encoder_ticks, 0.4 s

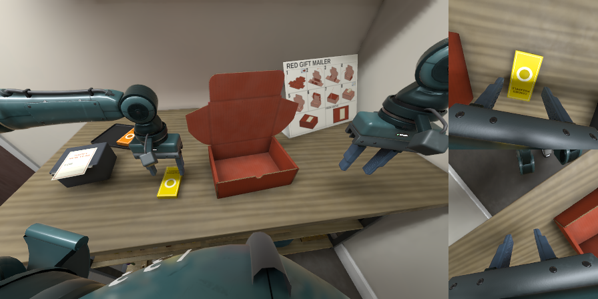R joints 121 56 -106 115 110 -91 58, 396 -230 146, 1 1 -100, 1 100 1, 40. L joints 109 64 -106 128 97 -85 76, 355 240 59, 1 0 -100, -23 97 -1, 72. Torso joints 266. Base. Head 12 42. Camera 111 18 401, 73 16 -67, 21 -98 0
3430,2681,841,3357,3298,1011,2705,40,3287,2771,843,3501,3150,1076,2912,72,266,0,0,2048,2186,2526

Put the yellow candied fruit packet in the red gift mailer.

3430,2681,841,3357,3298,1011,2705,40,3230,2771,816,3508,3082,1123,2924,72,266,0,0,2048,2185,2525
